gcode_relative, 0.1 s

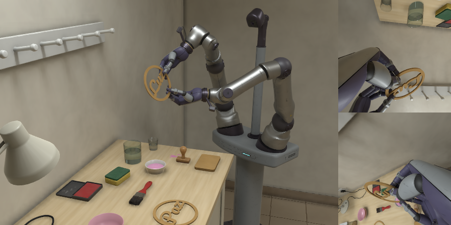R 639 2 400, 76 44 -47, 19 -85 -49, 0, tips 16 45 136, 23 59 138, 5 61 138, -13 63 133. L 630 37 316, 84 -15 51, -21 79 57, 0, tips 17 -42 137, 23 -58 138, 6 -57 138, -12 -54 134. Camera 1548 1228 732, -57 -75 -32, -79 61 -1

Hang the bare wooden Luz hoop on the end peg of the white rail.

T1 G91 G1 X0.0 Y0.0 Z0.0 A0.0 B0.0 C0.0 S0.4
T2 M100 (thumb) 0.7 17.9 7.4
T2 M100 (index) 1.0 -12.6 5.5
T2 M100 (middle) 0.0 -2.1 0.9
T2 M100 (ring) 0.2 -3.0 1.4
